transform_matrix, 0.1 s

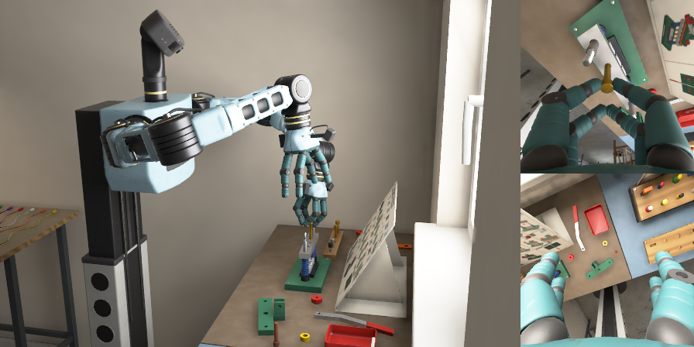R 513 -199 1192, 16 -6 -98, -34 -94 0, 112, tips 19 -66 131, 19 66 131, -19 66 131, -19 -66 131. L 443 204 952, -13 -18 -97, 87 -50 -3, 10, tips 18 13 131, 19 -14 131, -19 -7 128, -19 5 128. Base. Camera 754 -1502 1581, -25 93 -26, 97 26 -2
right matrix: 0.925 -0.343 0.162 0.513 -0.338 -0.939 -0.061 -0.199 0.174 0.002 -0.985 1.192; gripper: 0.112; thumb: 0.019 -0.066 0.131; index: 0.019 0.066 0.131; middle: -0.019 0.066 0.131; ring: -0.019 -0.066 0.131
left matrix: 0.480 0.867 -0.134 0.443 0.849 -0.497 -0.177 0.204 -0.220 -0.029 -0.975 0.952; gripper: 0.010; thumb: 0.018 0.013 0.131; index: 0.019 -0.014 0.131; middle: -0.019 -0.007 0.128; ring: -0.019 0.005 0.128
base: 0.000 0.000 0.000

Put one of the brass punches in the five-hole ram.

right matrix: 0.925 -0.343 0.162 0.513 -0.338 -0.939 -0.061 -0.198 0.173 0.002 -0.985 1.192
left matrix: 0.480 0.867 -0.132 0.443 0.849 -0.497 -0.178 0.204 -0.220 -0.027 -0.975 0.935; gripper: 0.000; thumb: 0.018 0.006 0.129; index: 0.019 -0.001 0.126; middle: -0.019 -0.002 0.126; ring: -0.019 -0.001 0.125
